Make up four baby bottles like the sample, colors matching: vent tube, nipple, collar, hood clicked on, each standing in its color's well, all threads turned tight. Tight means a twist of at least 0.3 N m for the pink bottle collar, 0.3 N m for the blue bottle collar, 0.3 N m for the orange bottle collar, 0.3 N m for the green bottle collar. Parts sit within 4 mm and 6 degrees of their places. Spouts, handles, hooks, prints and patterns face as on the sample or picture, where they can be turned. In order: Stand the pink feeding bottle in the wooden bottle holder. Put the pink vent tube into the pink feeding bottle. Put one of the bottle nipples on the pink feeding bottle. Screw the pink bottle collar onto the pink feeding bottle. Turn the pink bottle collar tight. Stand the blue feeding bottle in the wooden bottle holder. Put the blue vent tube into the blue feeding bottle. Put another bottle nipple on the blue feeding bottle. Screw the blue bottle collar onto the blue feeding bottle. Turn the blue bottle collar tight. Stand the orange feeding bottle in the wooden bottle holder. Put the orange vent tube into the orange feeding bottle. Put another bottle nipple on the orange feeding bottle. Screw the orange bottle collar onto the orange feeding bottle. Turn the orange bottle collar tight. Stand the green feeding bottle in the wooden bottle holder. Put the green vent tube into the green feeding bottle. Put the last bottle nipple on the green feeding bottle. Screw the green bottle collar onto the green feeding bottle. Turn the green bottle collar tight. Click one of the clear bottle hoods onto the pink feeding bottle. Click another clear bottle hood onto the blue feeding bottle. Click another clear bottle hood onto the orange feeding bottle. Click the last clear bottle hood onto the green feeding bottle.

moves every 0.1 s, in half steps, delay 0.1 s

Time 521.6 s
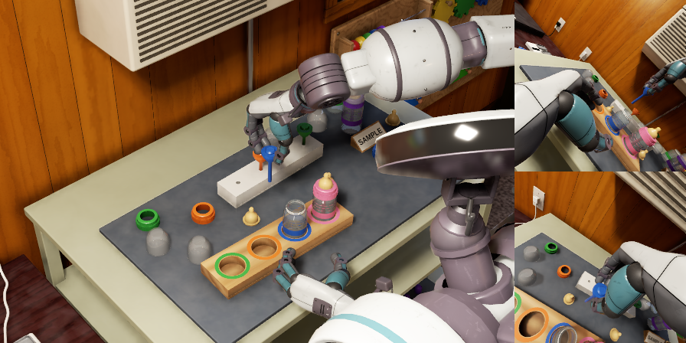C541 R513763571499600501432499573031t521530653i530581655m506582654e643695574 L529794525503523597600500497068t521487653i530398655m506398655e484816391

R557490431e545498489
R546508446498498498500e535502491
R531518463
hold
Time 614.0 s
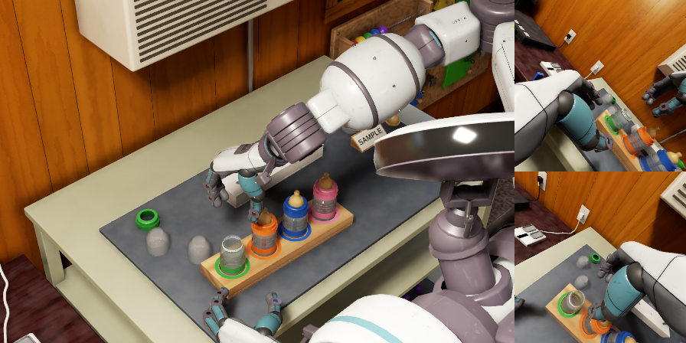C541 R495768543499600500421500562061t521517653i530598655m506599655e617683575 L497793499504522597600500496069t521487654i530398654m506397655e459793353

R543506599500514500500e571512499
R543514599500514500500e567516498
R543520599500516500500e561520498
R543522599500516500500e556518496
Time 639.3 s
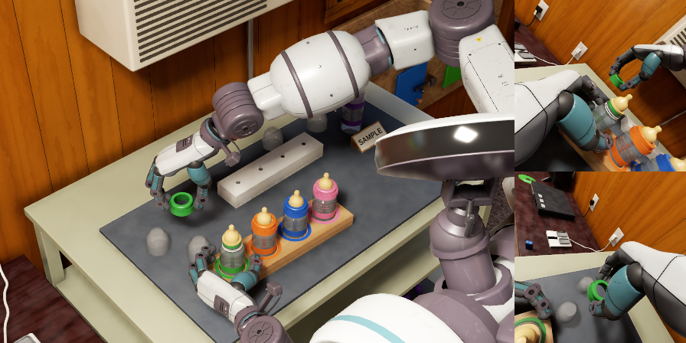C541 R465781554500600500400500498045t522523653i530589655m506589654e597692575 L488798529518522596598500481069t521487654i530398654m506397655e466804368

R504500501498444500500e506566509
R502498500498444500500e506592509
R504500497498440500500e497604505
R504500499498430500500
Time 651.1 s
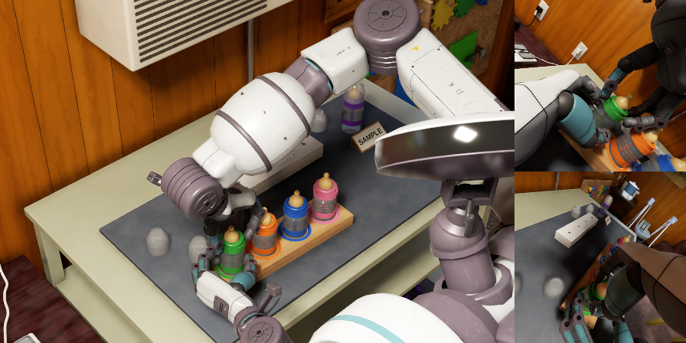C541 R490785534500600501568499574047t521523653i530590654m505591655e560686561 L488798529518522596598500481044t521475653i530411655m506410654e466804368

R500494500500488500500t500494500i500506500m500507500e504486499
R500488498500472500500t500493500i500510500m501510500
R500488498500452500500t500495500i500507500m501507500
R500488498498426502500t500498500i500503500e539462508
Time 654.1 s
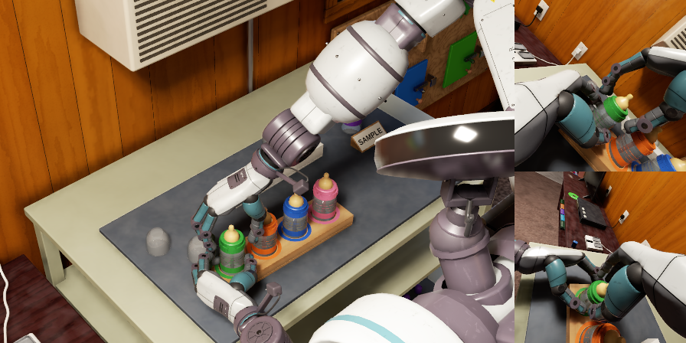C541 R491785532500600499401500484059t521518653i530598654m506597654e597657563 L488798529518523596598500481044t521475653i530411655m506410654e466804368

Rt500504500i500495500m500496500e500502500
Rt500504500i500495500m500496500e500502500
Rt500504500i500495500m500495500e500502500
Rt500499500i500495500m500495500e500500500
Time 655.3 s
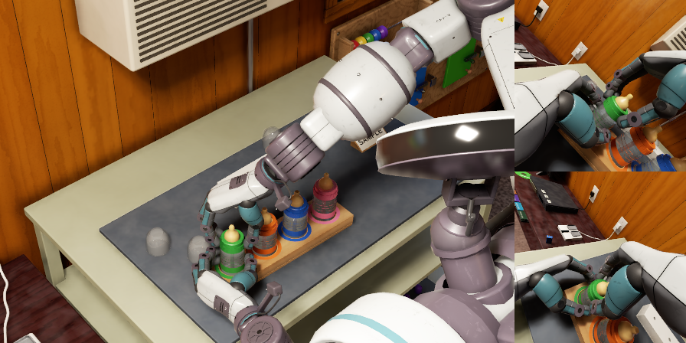C541 R491786532500600498407501538042t521525653i530589654m505588654e603680573 L488798529518523596598500481044t522475653i530411655m506410655e466804368

R498502502502610500500e397516487
R498502500504612499500e381510478
R498502498504612497500
R498502500504612497500e385520469
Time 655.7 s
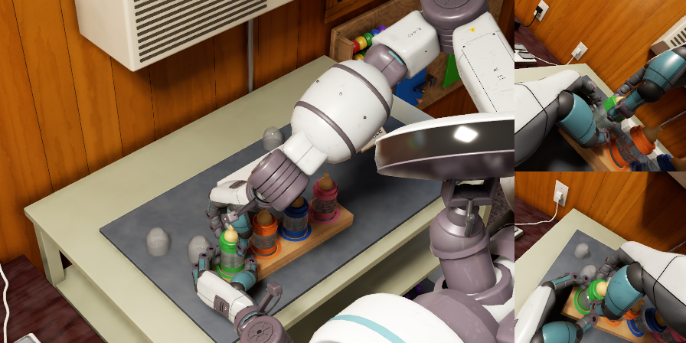C541 R491786533499600499460501592042t521525653i530588655m506588654e583684570 L488798529518523596598500481044t522475653i530411655m506410655e466804368

R500504500504612497500e390508462
R500502500504612497500e405516465
R500502500501604496500e427524472
R500504500501588496500e441500471
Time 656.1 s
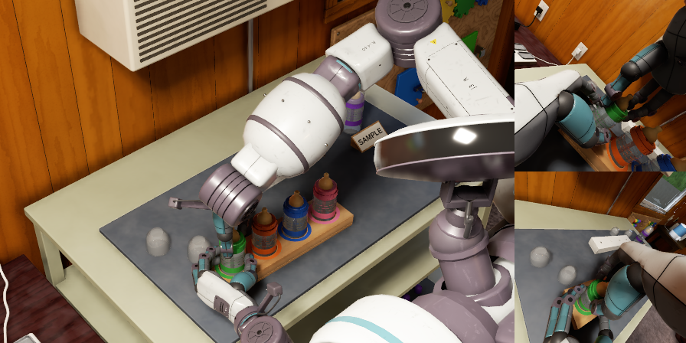C541 R490786533499600501537500593042t521525653i530588655m506588654e565688563 L488798529518523596598500481044t522475653i530411654m506410655e466804368

R502502500502564498500e453472469
R500502498502532498500
hold
hold
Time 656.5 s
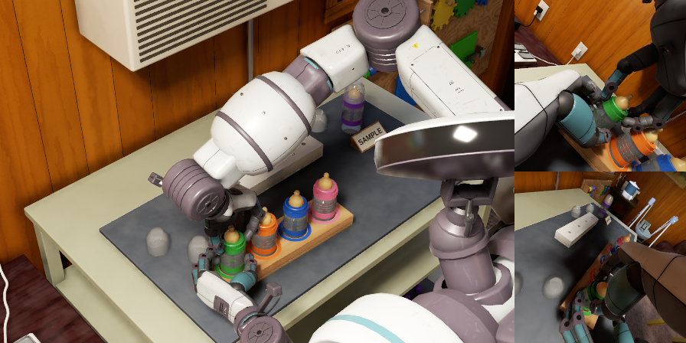C541 R491786533500600502569498573042t521525653i530588655m506588654e559684559 L488798529518523596598500481044t522475653i530411654m506410655e466804368

hold
Rt502518496i499488497m500493498
R500502500500498500500t500502500i500499500m500499500
Rt500499500i500501500m500501500
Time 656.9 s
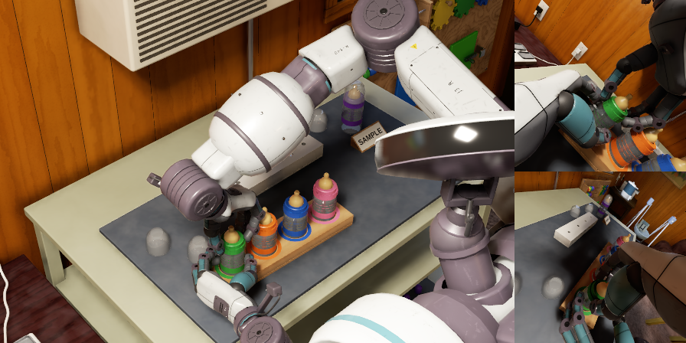C541 R491786534501600502568498573044t522524653i530589655m505588654e559684559 L488798529518523596598500481044t522475653i530411654m506410655e466804368

hold
Ri500501500m500501500
Rt500499500m500501500
R500498500498494500500t500496500i500504500m500505500e504488499
R500494500498486500500t500493500i500508500m500510500e506484499
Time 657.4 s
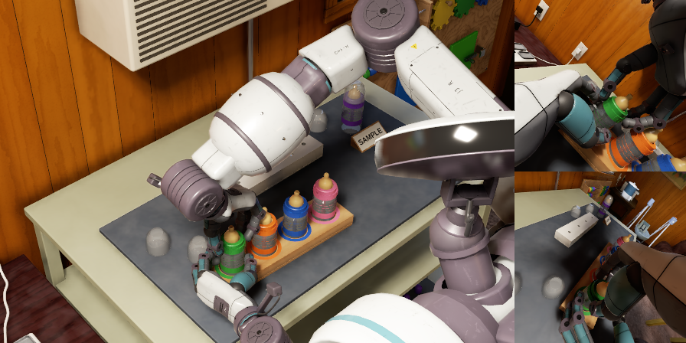C541 R491786534501600501567499574049t522522653i531592655m505591654e559684559 L488798529518523596598500481044t522475653i530411654m506410655e466804368

R500488500500470502500t500493500i499510500m500510500
R500486500500452502500t500497500i499505500m500505500
R500486498500426502500e537466509
R500490498500404500500i500499500e557462517
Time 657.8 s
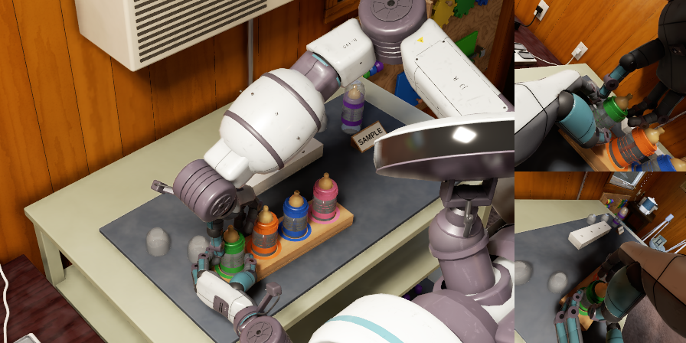C541 R490784533500600501538499592063t522516653i530600655m505600654e564679560 L488798529518523596598500481044t522475653i530411654m506410655e466804368

R500494498500392502500e574462521
R500500500498390502500
R502500500498390502500e607482533
R502498500498388502500
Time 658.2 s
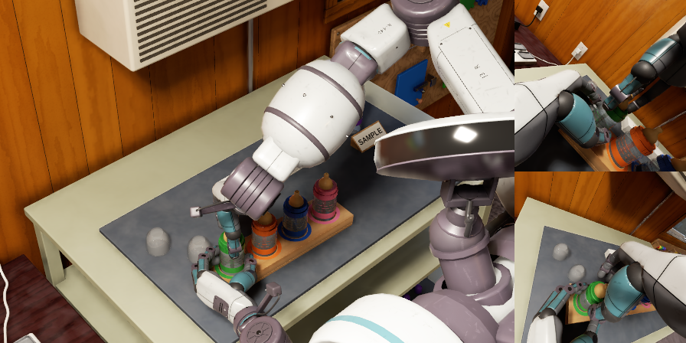C541 R490784533501600500463500593063t522516653i530600655m505600654e580673566 L488798529518523596598500481044t522475653i530411654m506410655e466804368

R502498498498388502500e618494529
R502500500498390502500e608492520
R502502500496394503500e588480508
R502504500496400503500 L500500500
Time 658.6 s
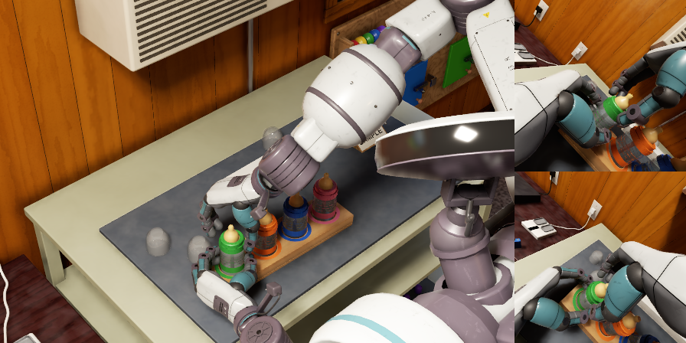C541 R491784532501600500405501530063t522516653i530600655m505600654e600670569 L488798529518523596598500481044t522475653i530411654m506410655e466804368

R502506502496414503500e524462489
R500508500496430503500e487444476
R498508502496448501500e455428462
R496504503498474500500e461446469
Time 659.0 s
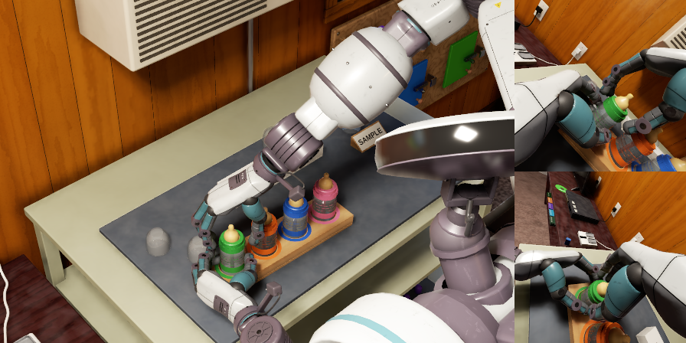C541 R491786532501600499401500487063t522516653i530600655m505600654e599659565 L488798529518523596598500481044t522475653i530411654m506410655e466804368

hold
R500500502498500500500
hold
R500500500
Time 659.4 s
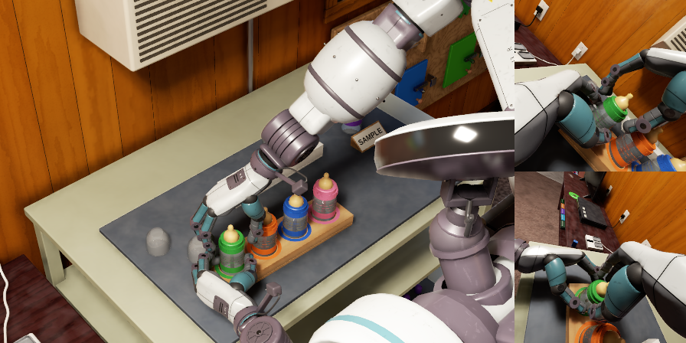C541 R491786532500600499401500484063t522516653i530600655m505600654e596656563 L488798529518523596598500481044t522475653i530411654m506410655e466804368

Rt500503500i500497500m500497500 Lt503467491
R500502500t500505500i500495500m500495500e505510505
R499502504t500505500i500495500m500495500e506514507
Rt500504500i500495500m500495500
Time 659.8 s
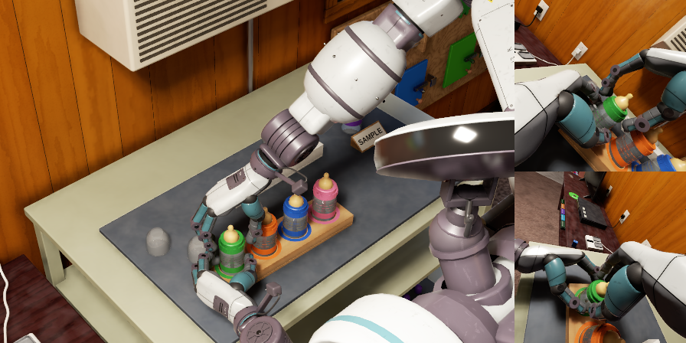C541 R491786532500600498401500484054t522520653i530595655m505595654e597657563 L488798529518523596598500481044t522475653i530411654m506410655e466804368

Rt500504500i500494500m500495500
Rt500499500i500494500m500495500
Ri500494500m500495500
Ri500499500m500495500
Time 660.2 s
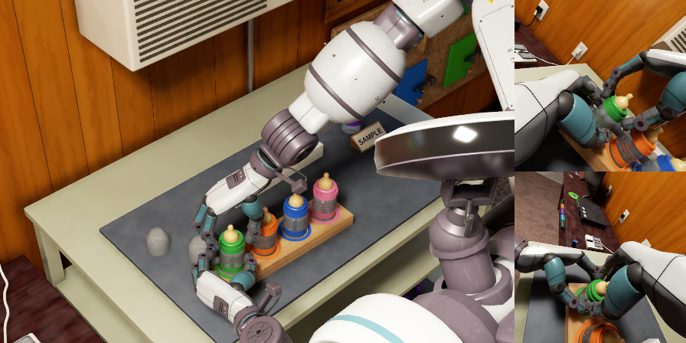C541 R490786533500600499401500484048t522520653i530589655m505589654e597657564 L488798529518523596598500481044t522475653i530411654m506410655e466804368

R502502500500508500500m500495500
R502504498500526498500m500495500
R502506500500544500500t500505499i500496499m500499499
R501504504502562500500t501518497i500488497m501496498
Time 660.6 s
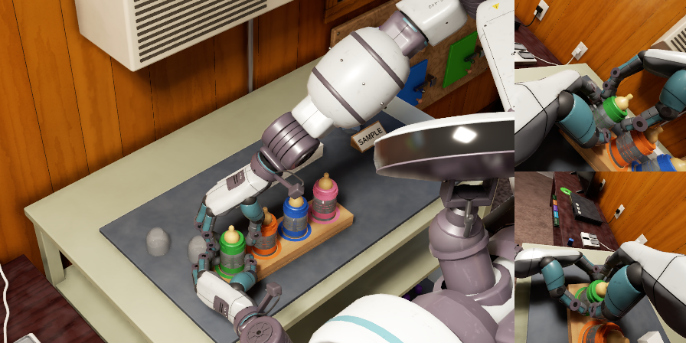C541 R490786532501600498400501500047t522520653i530588655m505586654e604669570 L488798529518523596598500481044t521475653i530411654m506410655e466804368

R498502502502578500500t502530494i500481495m501492497
R498502500502584502500t503533492i500478494m501489496
R498500500502586502500i499478494m500488496e452534504
R498500500502586500500t503533492m500488497
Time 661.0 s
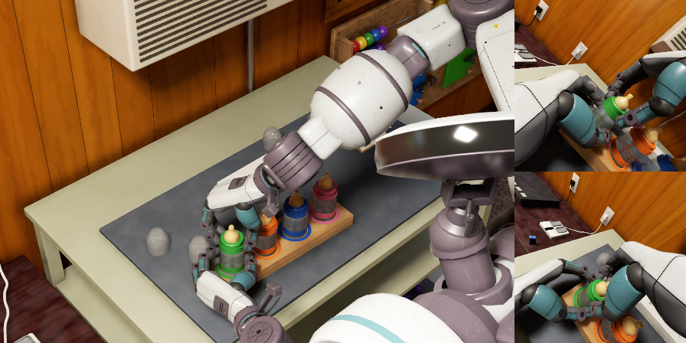C541 R491787533500600499416501554043t521523653i531587654m506586654e602683573 L488798529518523596598500481044t521475653i530411654m506410655e466804368

R496500499502586500500e412510488
R498502498502586500500e407508483
R498502500502586500500
R500502500502580498500e411512476
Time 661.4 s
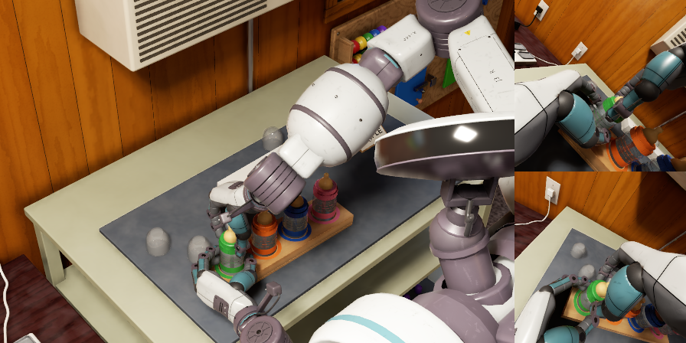C541 R490787533499600499463500593043t519522653i530586654m506585654e585685571 L488798529518523596598500481044t521475653i530411654m506410655e466804368

R500500500504570497500
R500500498502560498500t507534492e436506478
R498500500502552498500e445498479
R500502500502544498500
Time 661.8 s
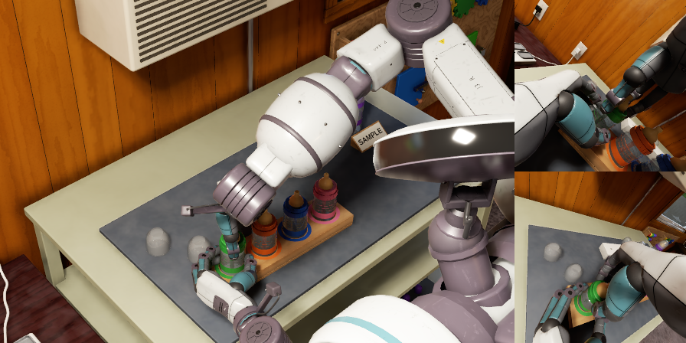C541 R490786534499600500505500600042t514522652i530584654m506587655e573687567 L488798529519523596598500480044t520475653i531411655m506410655e466804368

R500502498502538498500t513534493i499481495e465506487
R502502500500528498500t517533492m500486495
Lt507468492m500514495
Rt520534492i498483495
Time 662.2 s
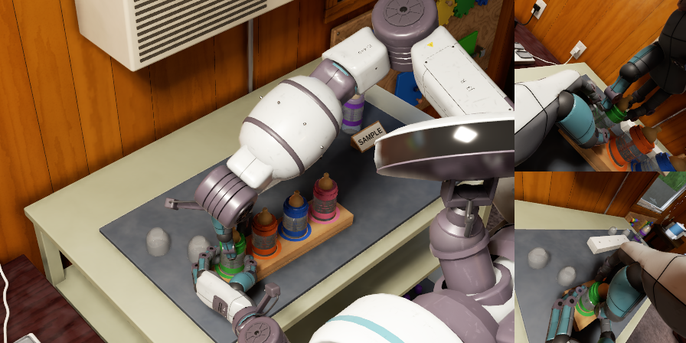C541 R490786534500600501522499597042t511523652i531583654m506587654e568688565 L489798529521523595598500479044t519474653i531410655m506409656e465803367

Rt521534492
Rt517531494i498485495m500487496 Lt506472493i499520494m500513495
Rt509514499i499493499m500494499 Lt503487498i499509498m500506498
R500502500498504500500t499500500i500500501m500500501 Lt500501500i500499500m500500501
Ri500501500m500501500 Lm500499500
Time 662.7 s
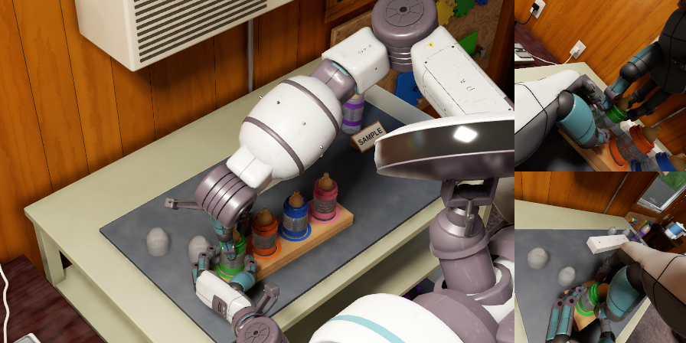C541 R490786534500600501522499598044t510521652i531583655m506588655e569687565 L488798529520523595598500479046t519476653i531410655m506408656e465803367

Rt501500500 Li500499500
R502502498500502498500t502500500i500501499m500500499 Lt500499500i500499500m500499499
Rt502498500i500502500m500501500 Lt500501500i500498500m500498500
R500502498t503495500i499507500m500505500 Lt500504500i500495500m500495500
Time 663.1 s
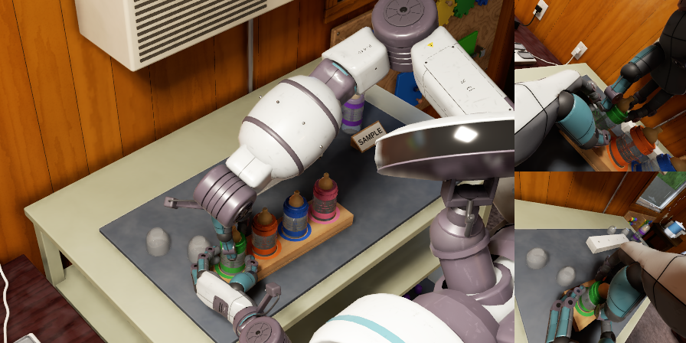C541 R490786534500600501523499597047t511520652i532586654m506590655e568688565 L488798529519523596598500481050t520478653i531408655m506407655e466804367

Rt506494501i499513500m499509500 Lt501508500i500492500m500493499
R500478500t507494501i498516500m499512500 L497496486t502510500i499491500m500492499
R500444502t507493501i499513500m500511500e516462499 L492490461t502506500
R504414509500494502500e535442501 L489484437t501502500
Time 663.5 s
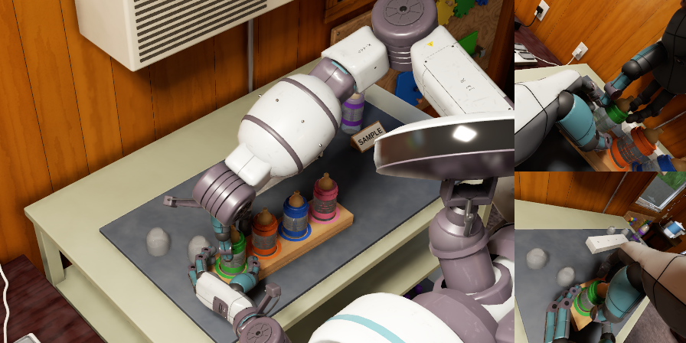C541 R490782534500600501523499597069t518513653i530603655m506603655e569685565 L487798526518523596598500481068t521487653i530398655m506398655e465803364

R510400520500490500500t503498500e552436504 L486482423
R520412547500488500500 L487482427e494464422
R532440575500488500500 L489488437e511480426
R540474596500488500500 L492490461e516492450
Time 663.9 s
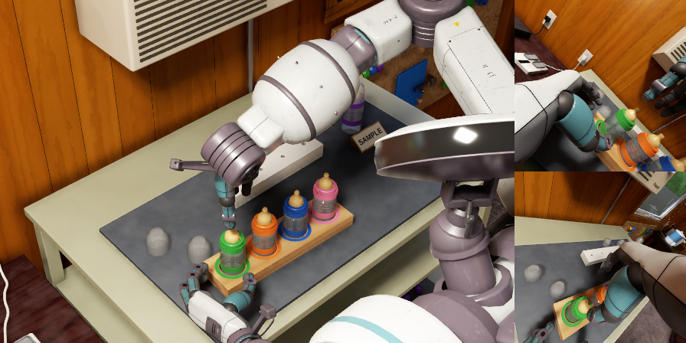C541 R494764543500600501515499599074t521511653i530605654m506605655e583674567 L485794511518523596598500481069t521487653i530398655m506397655e464796349

R543504601500488500500
R544520603500488500500
R544528603500488500500e590524520
R543530601500488500500e587518515
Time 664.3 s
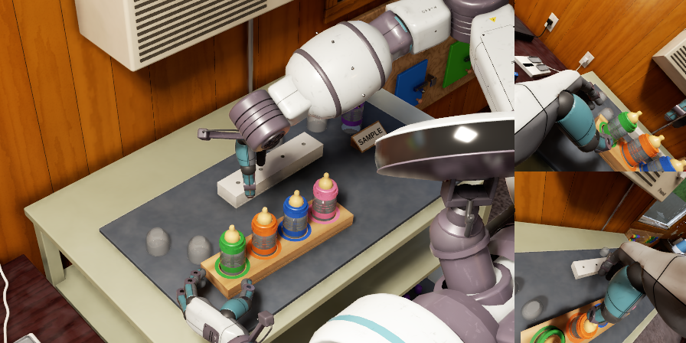C541 R503767564500600500506500600074t521511653i530605654m506606655e603677572 L485794509519523596598500481069t521487653i530398655m506397655e465796346

R543530599500488500500e582522512
R545530599500488502500e584526509
R545530601502488502500e577530506
R543530601502488502500e572526503 L500500500
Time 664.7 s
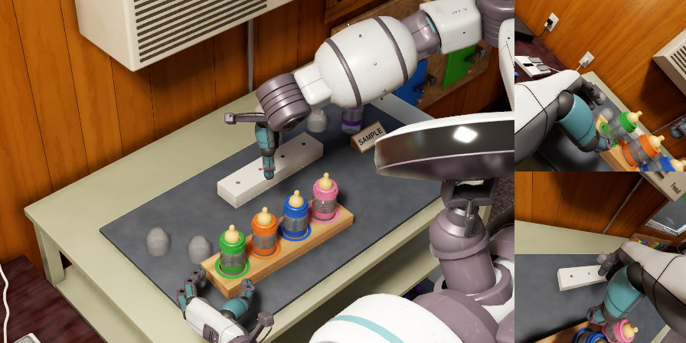C541 R512773584500600500497500600074t521511653i530605654m506606655e620682574 L485793509519523596598500481069t521487653i530398655m506397655e465796346

R543530601500488502500e566526501
R543530601500486502500e565524499
R543528601500486502500e559528498
R543530601502488502500e551528498
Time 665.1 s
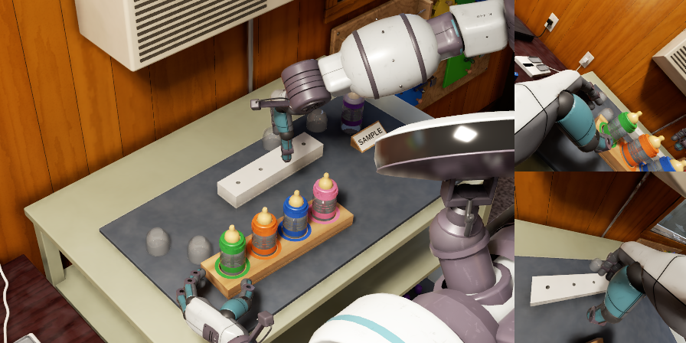C541 R521779605500600499488501599074t521511653i530605654m506606655e633687574 L485793509518523596598500481069t521487653i530398655m506397655e465796346

R543530601502488502500e546524497
R543530601500488502500e542532497
R543528601500488502500e540546498 Le502502500
R543530601500488502500
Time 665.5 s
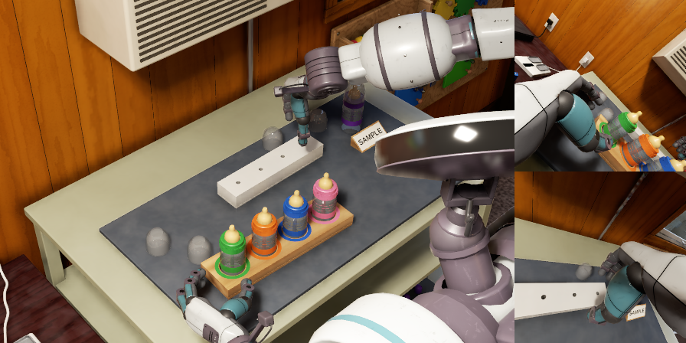C541 R530785626500600499479501598074t521511653i530605654m506606655e642694574 L484793509518523596598500481069t521487653i530398655m506397655e465796346

R543532601502488502500
R542528602502488502500
R543530599500488500500e502516502
R538526592500490502500e493514504
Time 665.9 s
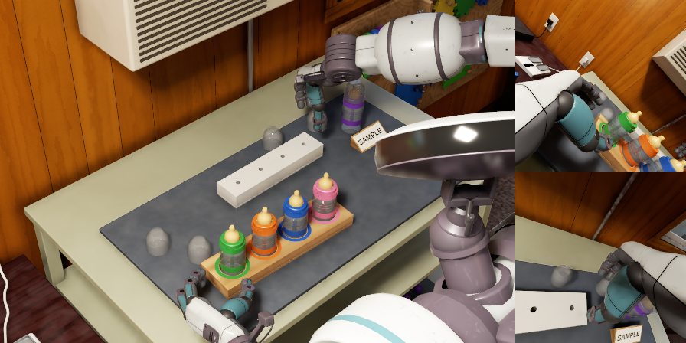C541 R539792647501600499470501595074t521511653i530605654m506606655e645700574 L485794509518523596598500481069t521487653i530398655m506397655e465796346

R531522579502492502500e494512501
R521514553502494502500e493510504
R507504523
R500504502
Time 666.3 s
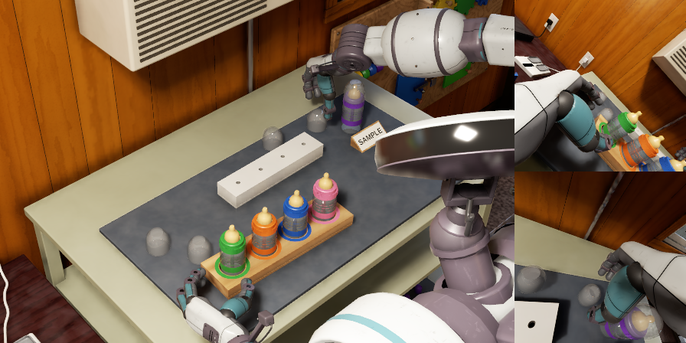C541 R544796658500600499466501594074t521511653i530605654m506606655e643702574 L485794509518523596598500481069t521487653i530398655m506397655e465797346

hold
Rt500501500i500499500m500499500
R495508503t500505500i500495500m500496500
R486518509m500495500
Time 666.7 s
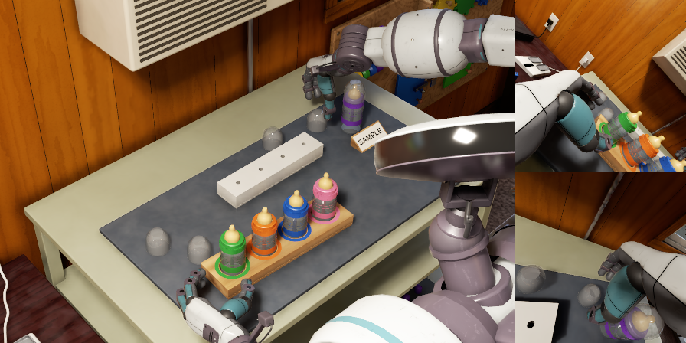C541 R544795658500600500466500594071t521512653i530604654m506604655e643702574 L485793509518523596598500481069t521487653i530398655m506397655e465797346

R485534507t500505500i500495500m500495500
R490548502t500504500i500495500m500495500
R500542502t500504500i500495500m500495500
R502524500t500504500i500495500m500495500
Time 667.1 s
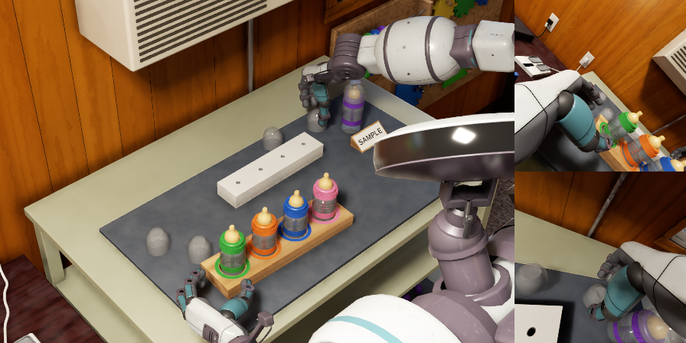C541 R542804659500600499466501594059t521518653i530597655m506598655e639706576 L484794509518523596598500481069t521487653i530398655m506397655e465797346

R500508500t500504500i500495500m500494500
Rt500504500i500495500m500494500
Rt500504500i500495500m500494500
Rt500504500i500495500m500494500
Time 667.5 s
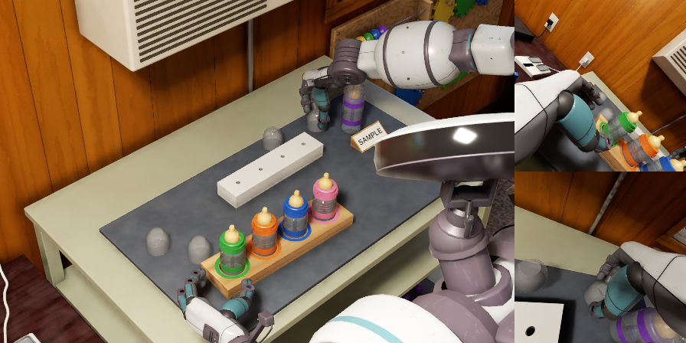C541 R542804660500600500466500594047t521522653i530591655m506590655e639706576 L485794509518523596598500481069t521487653i530398655m506397655e465797346

Rt500504500i500495500m499494500
Rt500499500i500495500m500500499
Ri500495500
R502500502t500504499i500499499m500497499
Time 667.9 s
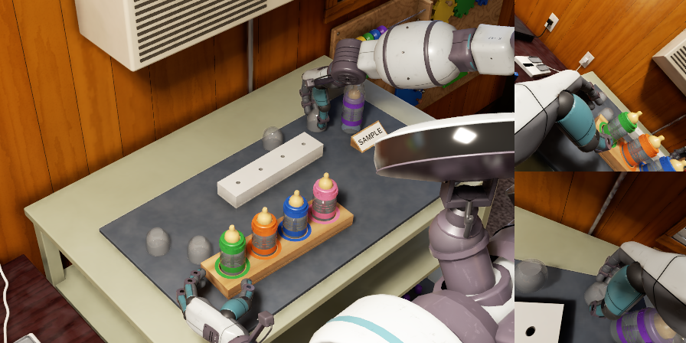C541 R542804660500600500466500594045t521521653i530586655m506588654e639706576 L485794509518523596598500481069t521487653i530398655m506397655e465797346

Rt500508499i500499499m500496500
hold
Ri500498500
hold
R499492496
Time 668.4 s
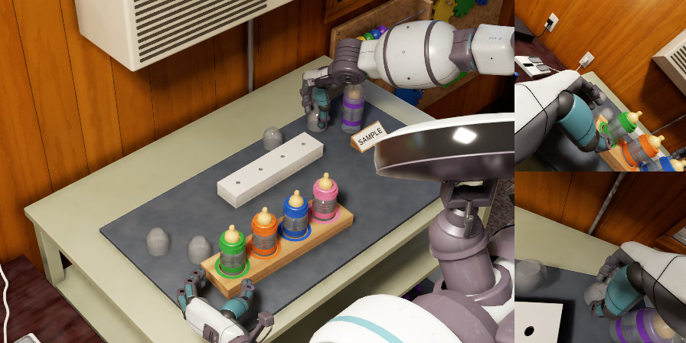C541 R542804660500600500466500594043t522524653i530587654m506587655e639706576 L485794509518523596598500481069t521487653i530398655m506397655e465797346

R499468484e515478495
R499444464
R499432435500498500500
R499440408
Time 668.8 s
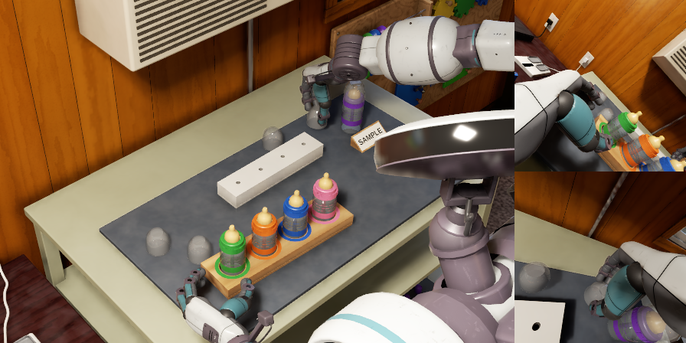C541 R542797655500600500466500594043t521524653i530587655m506587655e645701574 L484793509518523596598500481069t521487653i530398655m506397655e466796346

R497444398e554476483 Le500502500
R498452394e546480484
R496454393498498498500e543480483
R496454393e539482484
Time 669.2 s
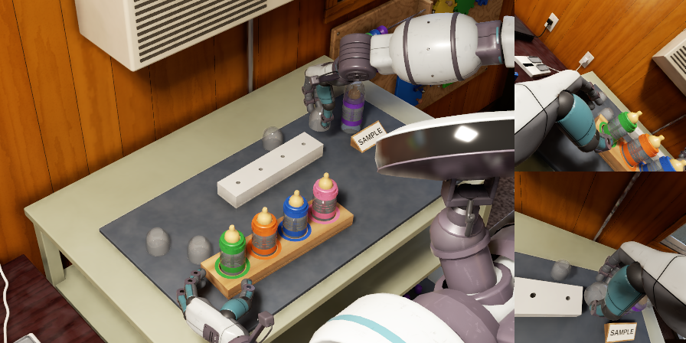C541 R541786633499600501465499594043t521524653i530587655m506587655e656697570 L484793509518522596598500481069t521487653i530398655m506397655e466796346

R498456392498498498500e534488485 Le498502500
R496452393e528490488
R496452393498498500500e526488488
R498458390e518486490
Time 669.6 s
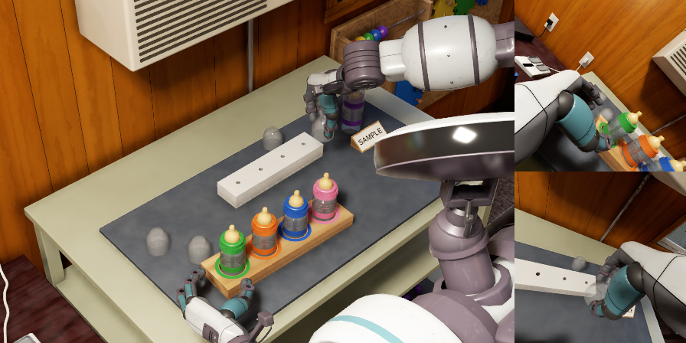C541 R541776611499600501464499593043t521524653i530587655m506587655e662695568 L485793509518523596598500481069t521487653i530398655m506397655e465796346

R496454393498498498500
R498456392
R496458393498498498500
R496468395e492480500
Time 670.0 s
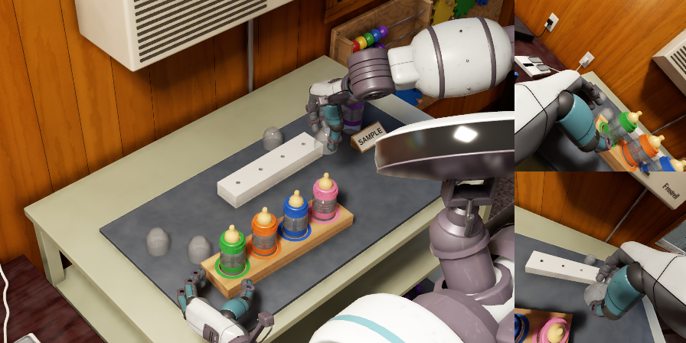C541 R540767589499600500463499593043t521524653i530587655m506587655e665693566 L485794509518523596598500481069t521487653i530398655m506397655e465796346

R497490409498498498500
R498508431
R499512464
hold
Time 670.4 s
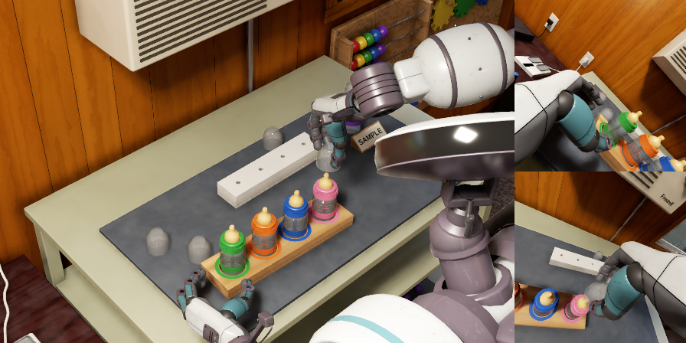C541 R540765572499600500462500592043t521524653i530587655m506587655e663691567 L485794509518523596598500481069t521487653i530398655m506397655e465796346

hold
R500500500
R498506498t501509499i500495499m500495498
R496526499502500498500t501518497i500489498m500492497
